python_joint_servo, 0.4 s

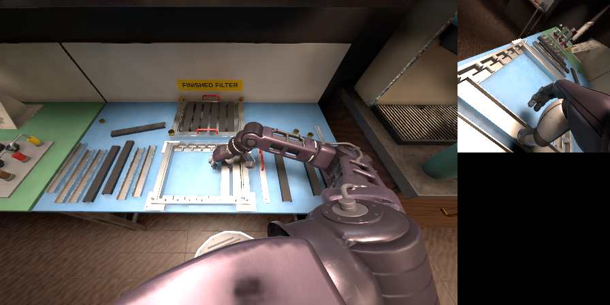R joints 34 52 -52 119 68 -60 -17, 398 -101 50, 1 0 -100, 36 93 1, 38, tips 13 12 104, 20 62 105, 5 64 105, -9 35 47, -18 35 43. Torso joints 666. Base. Head -20 56. Camera 117 -28 575, 53 -19 -83, -34 -94 0
arm.servo_j([0.598, 0.913, -0.908, 2.084, 1.187, -1.040, -0.298])
arm.gripper.move(0.038)
arm.move_thumb(0.013, 0.012, 0.104)
arm.move_index(0.020, 0.062, 0.105)
arm.move_middle(0.005, 0.064, 0.105)
arm.move_ring(-0.009, 0.035, 0.047)
arm.move_little(-0.018, 0.035, 0.043)
torso.move(0.666)
base.move(0.000, 0.000, 0.000)
head.move(-0.349, 0.976)

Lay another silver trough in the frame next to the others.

arm.servo_j([0.737, 0.596, -0.986, 1.925, 1.049, -1.163, -0.174])
arm.gripper.move(0.037)
arm.move_thumb(0.013, 0.014, 0.104)
arm.move_index(0.020, 0.063, 0.105)
arm.move_ring(-0.009, 0.034, 0.052)
arm.move_little(-0.018, 0.033, 0.049)
head.move(-0.347, 0.975)
